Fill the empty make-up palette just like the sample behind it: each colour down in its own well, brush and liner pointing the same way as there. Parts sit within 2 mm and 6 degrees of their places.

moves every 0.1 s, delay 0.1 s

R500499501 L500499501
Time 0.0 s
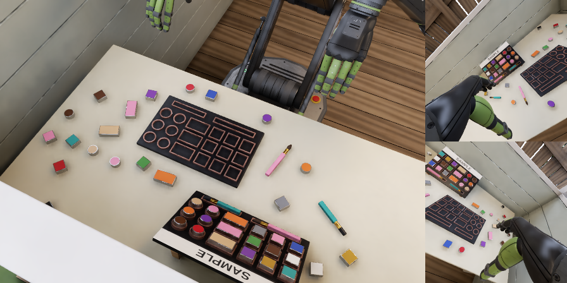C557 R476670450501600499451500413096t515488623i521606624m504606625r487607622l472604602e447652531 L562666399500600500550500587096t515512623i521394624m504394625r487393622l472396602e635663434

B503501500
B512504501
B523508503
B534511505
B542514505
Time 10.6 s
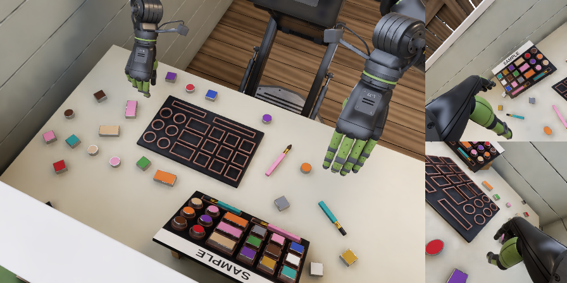C557 R453728438500600500474500404021t515521624i516571625m506543574r490540565l478539559e433671534 L559666353500600500547500588096t515512623i521394624m504394625r487393622l472396602e630663390

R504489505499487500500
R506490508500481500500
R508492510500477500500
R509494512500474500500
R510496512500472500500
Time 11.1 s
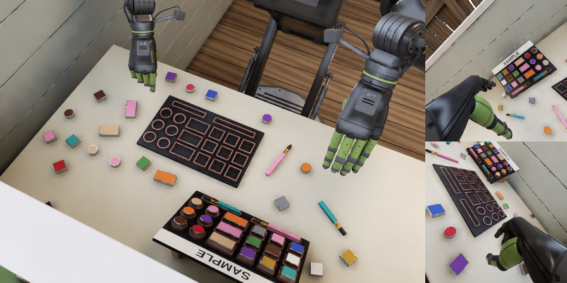C557 R456724441500600499505499400025t515519624i515575625m506543574r490540566l478539559e434666538 L559665353500600500547500588096t515512623i521394624m504394625r487393622l472396602e630663390

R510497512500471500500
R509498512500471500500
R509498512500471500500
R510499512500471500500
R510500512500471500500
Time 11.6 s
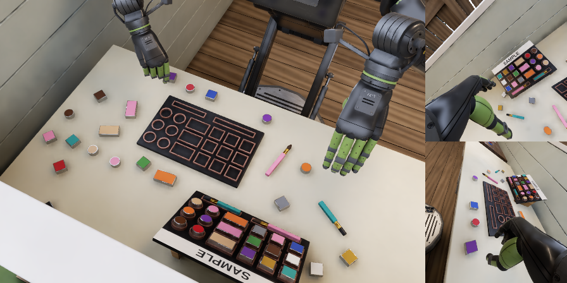C557 R461723448500600500556500417025t515519624i515575625m506543574r490540566l478539559e434664541 L559666353500600500547500588096t515512623i521394624m504394625r487393622l472396602e630663390

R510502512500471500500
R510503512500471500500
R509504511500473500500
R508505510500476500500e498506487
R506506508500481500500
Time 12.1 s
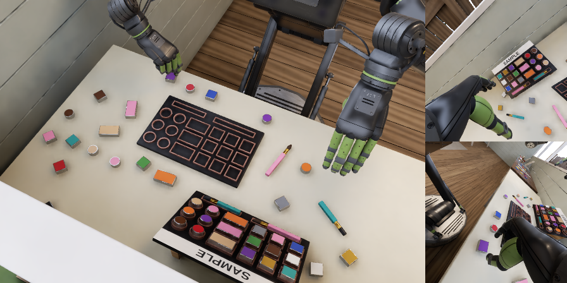C557 R466725454501600500590499456025t515519624i515575625m506543574r490540566l478539559e433668536 L559666353500600500547500588096t515512623i521394624m504394625r487393622l472396602e630663390

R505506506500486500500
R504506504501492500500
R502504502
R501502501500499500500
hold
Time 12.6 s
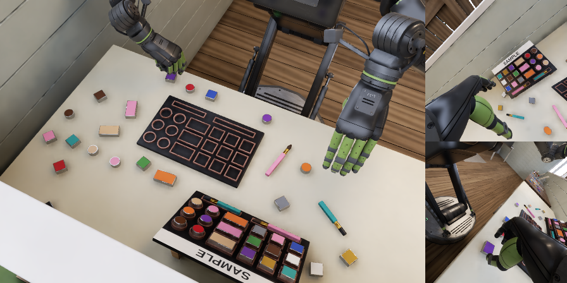C557 R467728456501600500596499473025t515519624i515575625m506543574r490540566l478539559e433670532 L559666353500600500547500588096t515512623i521394624m504394625r487393622l472396602e630663390

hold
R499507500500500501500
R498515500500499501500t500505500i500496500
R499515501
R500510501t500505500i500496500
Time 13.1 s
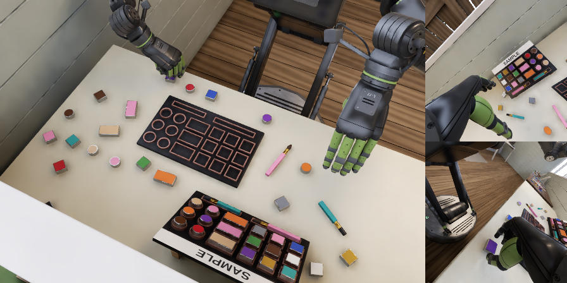C557 R467733455500600500597500474022t515521624i515573625m506543574r490540566l478539559e433671532 L559666353500600500547500588096t515512623i521394624m504394625r487393622l472396602e630663390

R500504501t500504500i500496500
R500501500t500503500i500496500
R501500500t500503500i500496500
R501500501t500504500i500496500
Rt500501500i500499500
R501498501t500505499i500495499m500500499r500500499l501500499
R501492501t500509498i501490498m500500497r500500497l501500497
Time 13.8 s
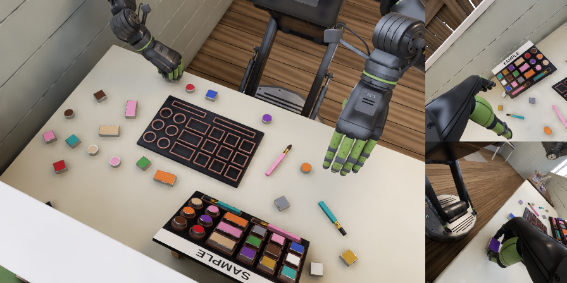C557 R466735456500600500597500474015t515526625i515569626m506543574r490540566l478539559e433673531 L559666353500600500547500588096t515512623i521394624m504394625r487393622l472396602e630663390

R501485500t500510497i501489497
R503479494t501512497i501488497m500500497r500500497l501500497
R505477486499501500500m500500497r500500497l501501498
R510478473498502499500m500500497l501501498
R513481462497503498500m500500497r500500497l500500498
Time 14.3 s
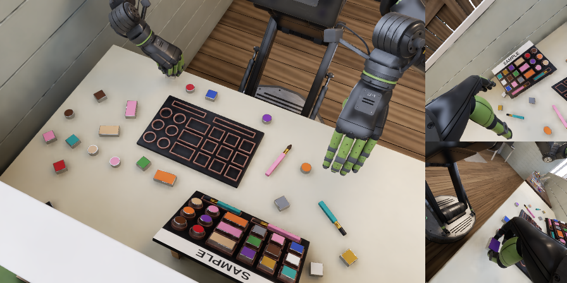C557 R467727453500600500596500473013t515527624i515567625m506543570r490540562l479539556e433672530 L559665353500600500547500588096t515512623i521394624m504394625r487393622l472396602e630663390

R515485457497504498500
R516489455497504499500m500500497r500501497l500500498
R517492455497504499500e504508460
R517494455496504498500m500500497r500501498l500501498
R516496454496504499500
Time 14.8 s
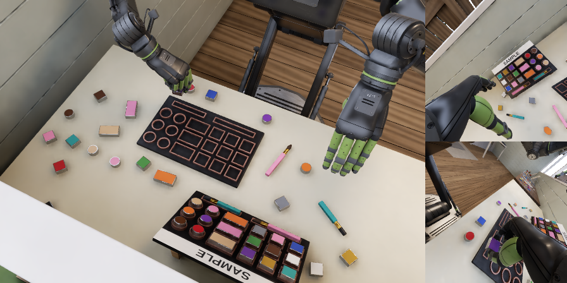C557 R475720429503600495594495467013t515527624i515567625m506543566r490541558l479540553e433678510 L559666352500600500547500588096t515512623i521394624m504394625r487393622l472396602e630663390

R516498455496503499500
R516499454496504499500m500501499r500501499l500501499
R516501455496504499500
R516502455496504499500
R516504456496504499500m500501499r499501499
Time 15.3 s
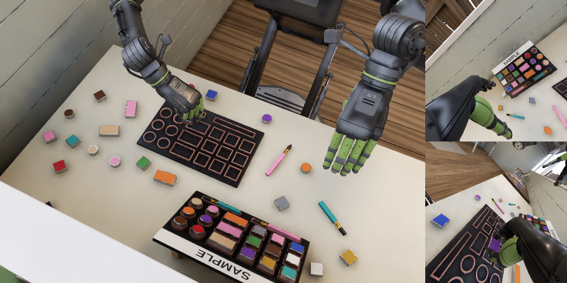C557 R484720404505599489592491461014t515527624i515567625m506544563r490542556l478541551e440682488 L559666352500600500547500588096t515512623i521394624m504394625r487393622l472396602e630663390

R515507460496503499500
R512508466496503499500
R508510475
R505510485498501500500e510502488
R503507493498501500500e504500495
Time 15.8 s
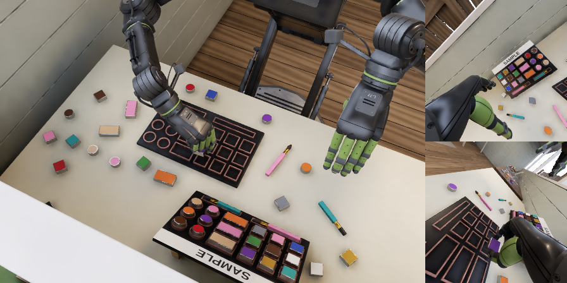C557 R491724383506598483589487457014t515527624i515567625m506545562r490543556l478542551e450685473 L559666352500600500547500588096t515512623i521394624m504394625r487393622l472396602e630663390

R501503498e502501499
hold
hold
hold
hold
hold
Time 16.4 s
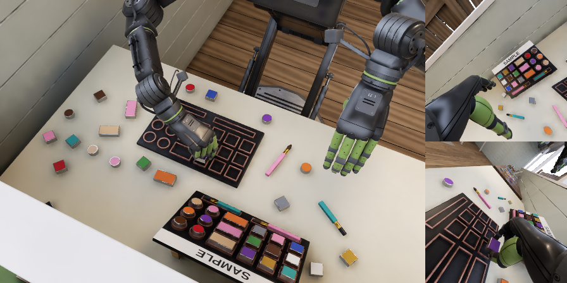C557 R492727381506598482589486456014t515527624i515567625m506545562r490543556l478542551e451685471 L559666352500600500547500588096t515512623i521394624m504394625r487393622l472396602e630663390

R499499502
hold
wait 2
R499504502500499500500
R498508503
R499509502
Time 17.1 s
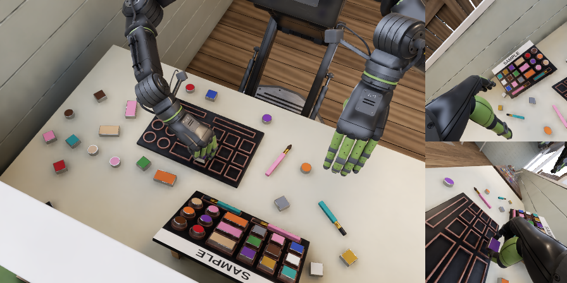C557 R491727381506598482589486457014t515527624i515567625m506545562r490543556l478542551e451685472 L559666352500600500547500588096t515512623i521394624m504394625r487393622l472396602e630663390

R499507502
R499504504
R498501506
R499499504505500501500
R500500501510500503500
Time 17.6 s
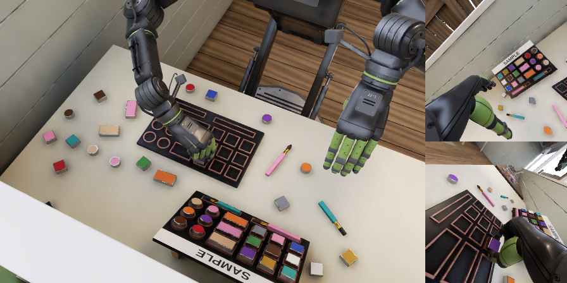C557 R491731382506598482589486457014t515527624i515567625m506545562r490543556l478542551e451687473 L559666352500600500547500588096t515512623i521394624m504394625r487393622l472396602e630663390

R500501498514499504500t500510498r500501500
R500501498515499503500t501507498i502491498
R501500499510500502500t500502499i500497499r500500499
R501499500t500499500i500501500r500499500
Rt500497500i500503500
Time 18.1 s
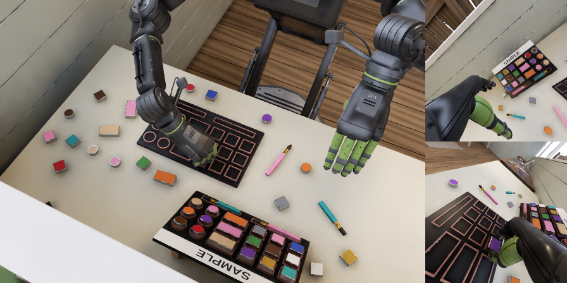C557 R491732382502600503590499456014t515527624i515568625m506545562r490543556l478542551e457682463 L559666352500600500547500588096t515512623i521394624m504394625r487393622l472396602e630663390

R500498501500500500500t500496500i500505500
hold
Rt500497500i500502500m500499503r500499502l500499501
R500498501
R500495501l500500501
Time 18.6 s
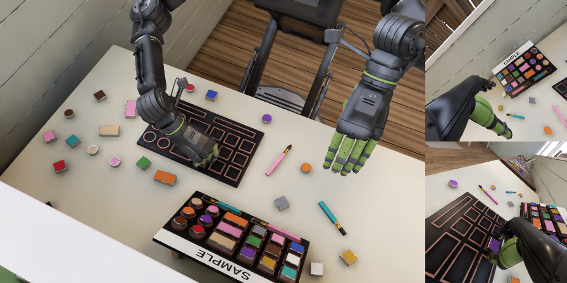C557 R491732382502600504590500456020t515524624i515573625m506545563r490542556l478541551e457682462 L559666352500600500547500588096t515512623i521394624m504394625r487393622l472396602e630663390

R500491501l501500501
R500487502m500500504r500500503l500500503
R499484503t500498500m500500506r500499504l501499503
R498484511500504500500t501498500m500500506
R497485521500507500500m500500505r500500502l501498503
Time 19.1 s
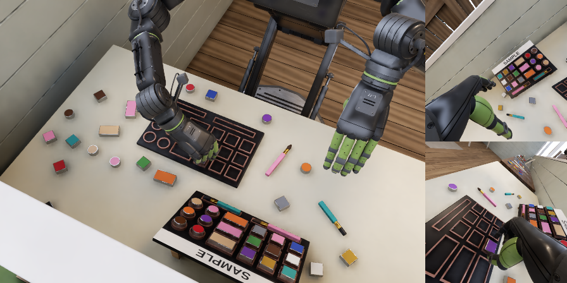C557 R491727382502600504590500456022t514522624i515573625m506544569r490541560l478540554e456680463 L559666352500600500547500588096t515512623i521394624m504394625r487393622l472396602e630663390

R494488533500511500500r500500502l501498503e471500535
R493491541499515500500r500500502e467499544
R493495545499516499500m500500501r500500502l500500502e470499548
R494497546500516499500r500500502
R494498545500516500500r500500502
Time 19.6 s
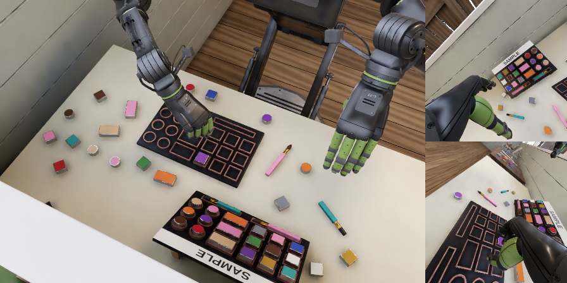C557 R488722399502600502578500437023t515520624i515574625m506544573r490540564l479538558e442679482 L559665353500600500547500588096t515512623i521394624m504394625r487393622l472396602e630663390

R494499544500515500500r500500502l500501501
R494500544500515500500
R494501544500516500500
R494503544500516501500
R494505543500515501500
